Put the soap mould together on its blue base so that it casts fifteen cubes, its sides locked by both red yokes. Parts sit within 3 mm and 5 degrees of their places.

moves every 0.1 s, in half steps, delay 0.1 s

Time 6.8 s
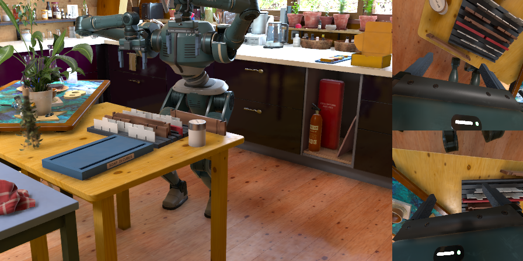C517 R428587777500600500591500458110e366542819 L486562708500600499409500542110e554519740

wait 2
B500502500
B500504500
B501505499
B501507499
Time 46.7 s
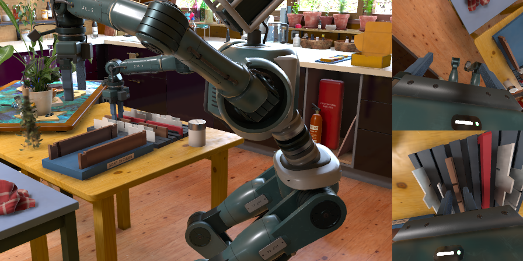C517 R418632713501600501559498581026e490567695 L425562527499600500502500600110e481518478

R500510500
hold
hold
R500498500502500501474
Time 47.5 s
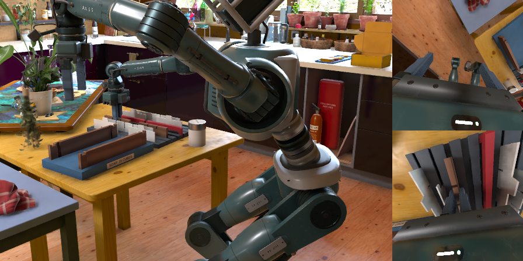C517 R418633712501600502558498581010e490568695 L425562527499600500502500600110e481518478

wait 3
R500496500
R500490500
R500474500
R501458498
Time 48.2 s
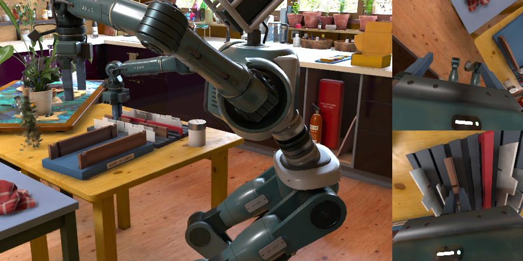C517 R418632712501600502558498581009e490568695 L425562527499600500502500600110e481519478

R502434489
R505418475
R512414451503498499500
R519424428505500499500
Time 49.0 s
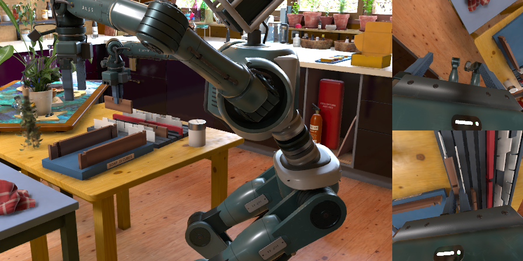C517 R424608690501600507558493581009e497560699 L425562527499600500502500600110e481518478

R528500384505502499500e484496491
R528500384505500499500e478498487
R527502389504500498500e470494480
R525504397
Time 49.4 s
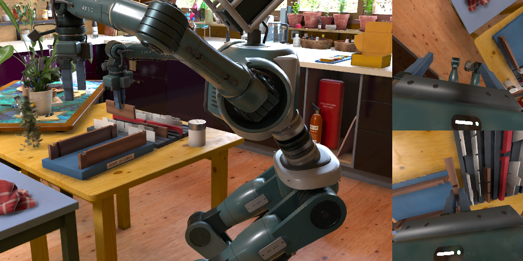C517 R429607666502599512559490580009e494559698 L425562527499600500502500600110e481518478

R519510419501500498500
R512510443
R508514470
R503510488
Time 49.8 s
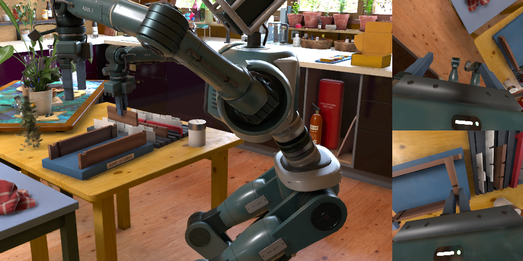C517 R433609650502599513559489580009e488559694 L425562527499600500502500600110e481519479

R500508500
hold
hold
R500500500
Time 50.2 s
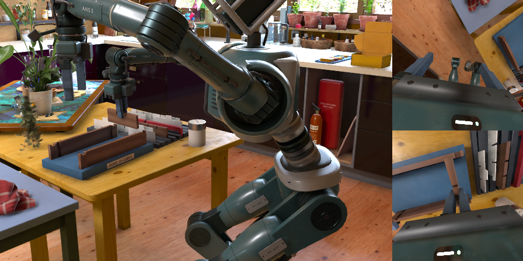C517 R433611650502599512559489580009e488559694 L425562527499600500502500600110e481519479

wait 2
R499508502
R497514501
R497514501
R497508501
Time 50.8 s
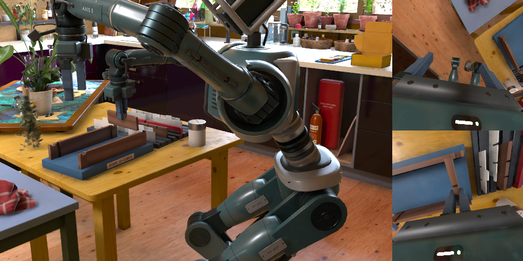C517 R433613650503599512559489580009e488560694 L425562527499600500502500600110e481519479

R499504502
R500502500
R499502497
R498500496
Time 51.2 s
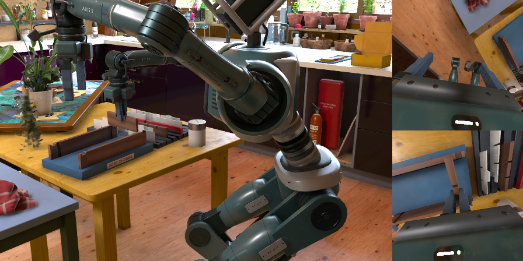C517 R433614651502599512559489580009e488560694 L425562527499600500502500600110e481519479

R498502496
R501504498
R504506500
R508504502
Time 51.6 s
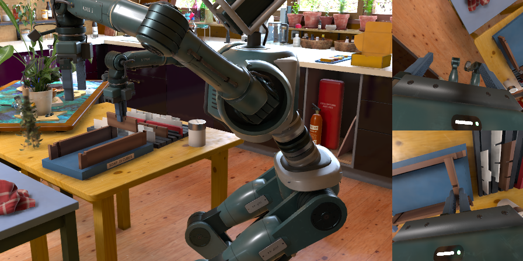C517 R433614650502599512559489580009e487560693 L425562527499600500502500600110e481519479

R506502501499500497500
R502502501498500496500
R498502499
R498500496499500497500
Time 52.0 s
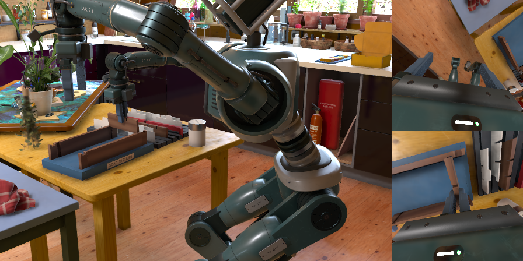C517 R433615650504599511559489580009e488561694 L425562527499600500502500600110e481519479

R498500496498500499500
R498502499496500500500
R499504502491500504500
R500504504488500505500
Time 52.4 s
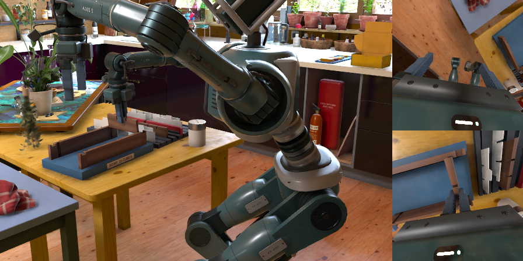C517 R433615650505599509559490580009e488561694 L425562527499600500502500600110e481519479

hold
hold
hold
R500504500496500502500
R501510503495500504500
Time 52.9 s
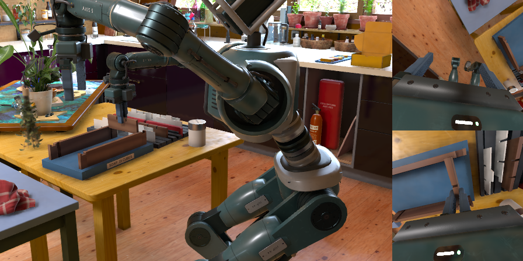C517 R433616650503600505559495581009e490562695 L425562527499600500502500600110e481519479

R501516503495500504500
R499520502496500502500
R499526502
R499532502
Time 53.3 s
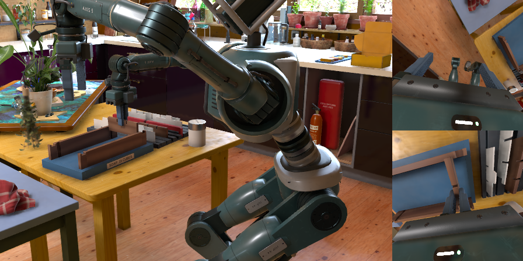C517 R433619651500600501559499581009e492563697 L425562527499600500502500600110e481519479

R502530501
R500526500
R500520500
R500514500
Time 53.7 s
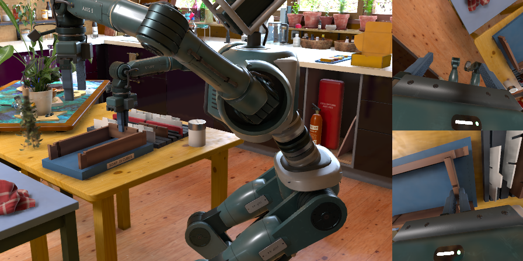C517 R433625651500600501559499581009e492565697 L425562527499600500502500600110e481519479

R499508502
R499504502
R499502502
hold
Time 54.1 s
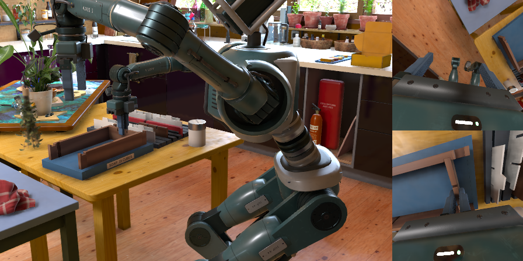C517 R433627651500600501559499581009e492566697 L425562527499600500502500600110e481519479

hold
R499502502500500500516
hold
hold
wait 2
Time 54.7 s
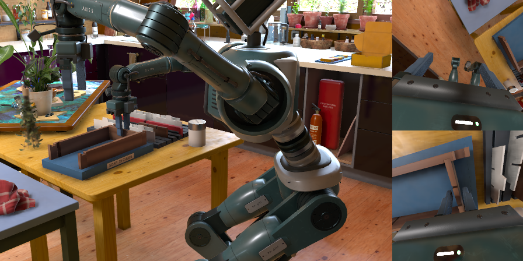C517 R433627651500600501559499581025e492566697 L425562527499600500502500600110e481519479

hold
R501496498
R501490498
R500476500
R502462504
R514456520
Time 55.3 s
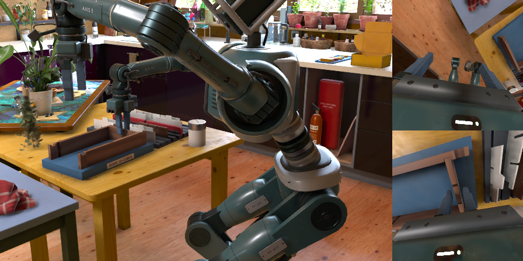C517 R433625651500600501559499581025e492565697 L425562527499600500502500600110e481519479

R529460542
R545474566
R556488579
R563498587
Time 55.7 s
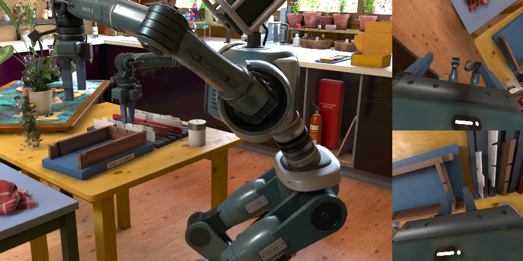C517 R438617659500600501559499581025e500563701 L425562527499600500502500600110e481519479

R563500587
R557502581
R550508573500498500500
R538516554
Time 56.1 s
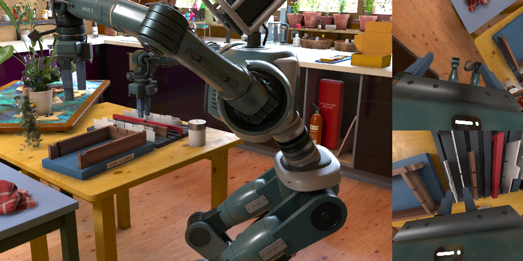C517 R451617677500600501559499581025e519563708 L425562527499600500502500600110e481519479

R526522536
R512518516
R501512505
hold
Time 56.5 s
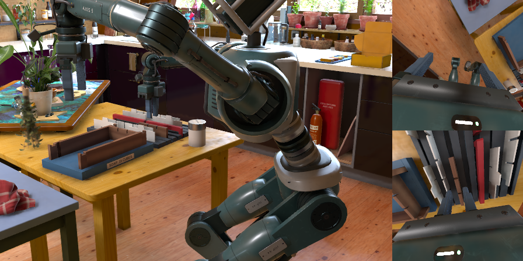C517 R457620685500600501558499581025e528564709 L425562527499600500502500600110e481519479

hold
hold
R501506498
R501514498
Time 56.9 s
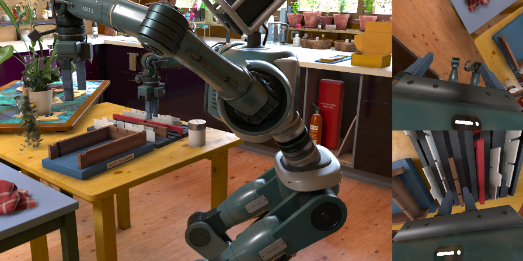C517 R457621685500600501558499581025e528564709 L425562527499600500502500600110e481519479

R500530500
R500542500
R500544500
R500538500
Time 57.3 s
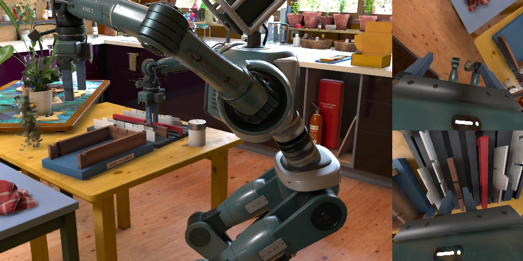C517 R457628685500600501558499581025e528564709 L425562527499600500502500600110e481519479

R500528500
R500520500
hold
hold
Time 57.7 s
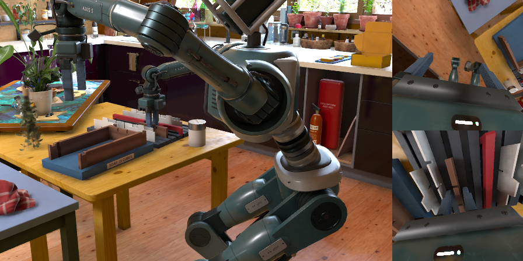C517 R457633685500600501558499581025e527565709 L425562527499600500502500600110e481519479

R500500500
R500500500501500498475
hold
R500500500500500500500
hold
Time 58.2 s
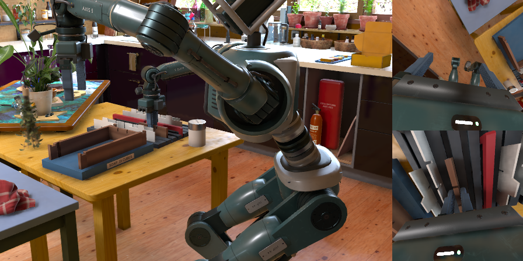C517 R457633685501600501558499581011e526565709 L425562527499600500502500600110e481519479

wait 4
R500496500
R500490500
R500474500
R498458499
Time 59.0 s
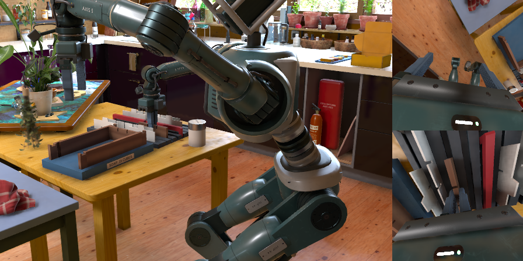C517 R457632685501600501558499581009e527565709 L425562527499600500502500600110e481519479

R493434492
R486418480
R471416458503500499500
R455426437e428486488 Le500500500
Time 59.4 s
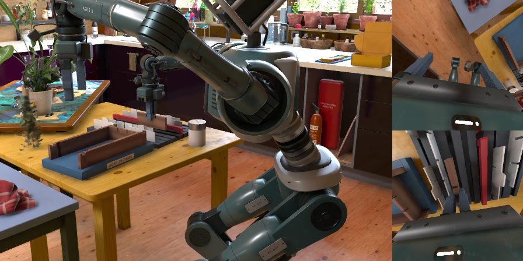C517 R455620683500600501558499581009e526564709 L425562527499600500502500600110e481519479

R443446419504500498500e408480479
R437464413505500499500
R434482406
R431492404504502500500
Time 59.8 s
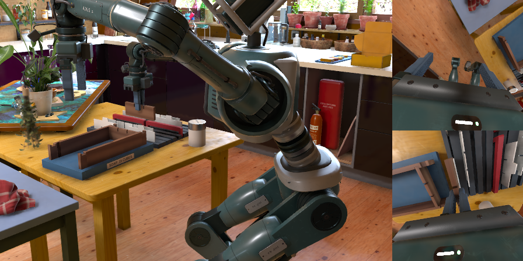C517 R445608668502600504558496581009e508561704 L425562527499600500502500600110e481520479

R432498403
R433500404504500500500
R434500406504500500500
R432500405504500500500
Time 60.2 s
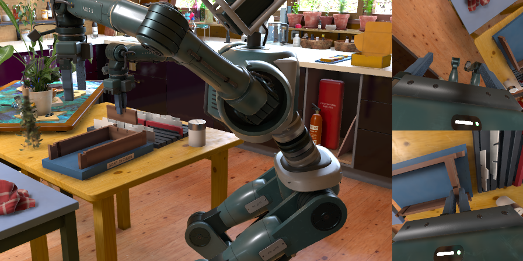C517 R431607648502600507559493581009e487559693 L425562527499600500502500600110e481520479

R432500405503500499500
R432500405503500499500
R432500405504500500500
R432500405
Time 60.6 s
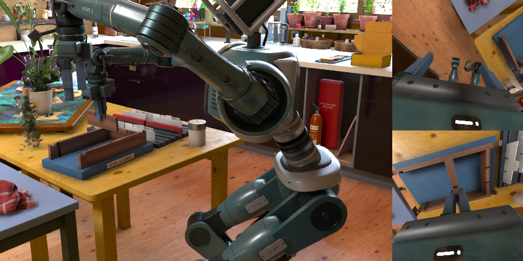C517 R417608628503599510559490580009e470558674 L425562527499600500502500600110e481520479

R433500408503500502500
R438502416
R451506432
R465512452
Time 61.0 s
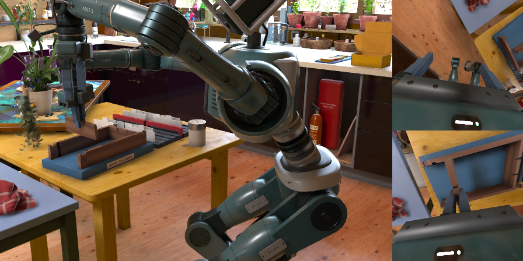C517 R403608609503599513559488580009e459558651 L425562527499600500502500600110e481520479

R481512477
R492510493
R499508502
hold
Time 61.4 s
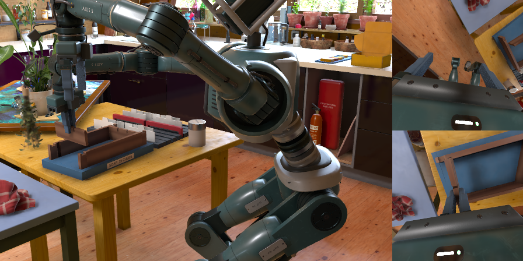C517 R399610602502599512559489580009e457559641 L425562527499600500502500600110e481520479

R500502500
hold
hold
R499508502
R496514502
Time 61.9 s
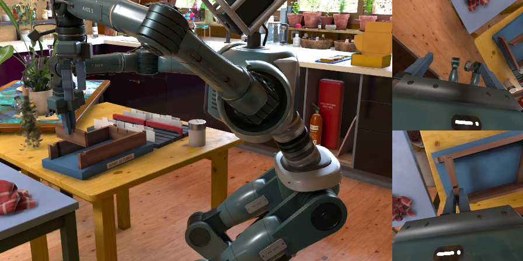C517 R399611602502599512559489580009e457559641 L425562527499600500502500600110e481520479

R496516502
R497510501
hold
R500502500
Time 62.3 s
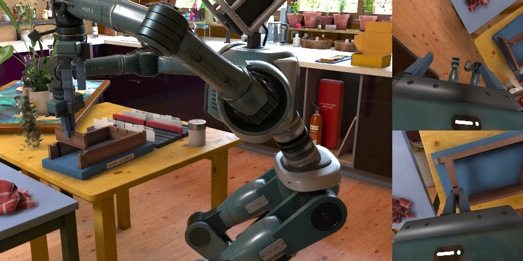C517 R398614603502599512559489580009e457560641 L425562527499600500502500600110e481520479

R499502497
R498502496
hold
R500504500
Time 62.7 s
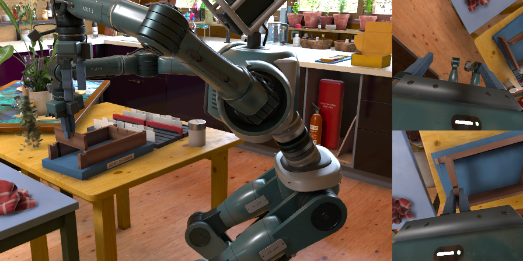C517 R398614602502599512559489580009e457561640 L425562527499600500502500600110e481520479

R504504500
R506504501498502499500
R504502500498500496500
hold
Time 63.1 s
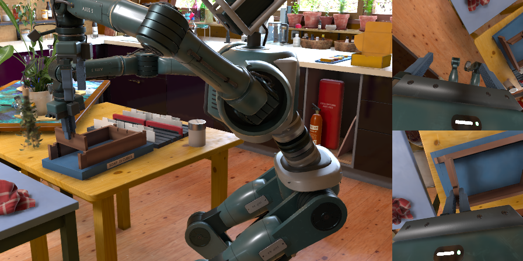C517 R398615602502599512559489580009e457561641 L425562527499600500502500600110e481520479

R499502497499498497500
R498502496
R498502499498500499500
R500502500495502501500
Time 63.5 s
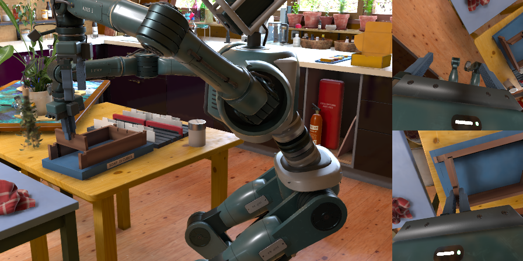C517 R398615602505599511558488580009e457561640 L425562527499600500502500600110e481520479

R499504502491502504500
R498504503489500503500
R499502502492500502500
hold
